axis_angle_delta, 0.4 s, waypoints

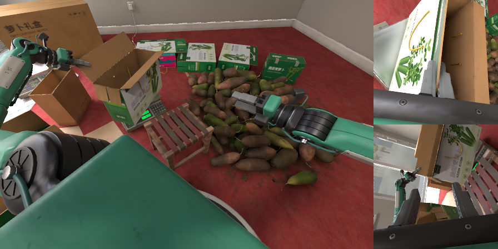R 509 147 511, 7 98 -16, 46 -18 -87, 50. L 346 864 462, 81 -5 -58, 31 -80 51, 2. Camera 108 46 839, 50 40 -77, 62 -78 0

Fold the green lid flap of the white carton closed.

right position: 0.0 0.0 0.0; rotation: 0.07 0.83 -0.55 0.9
left position: -2.9 4.5 0.2; rotation: 0.15 -0.87 0.47 1.4; gripper: 0.0
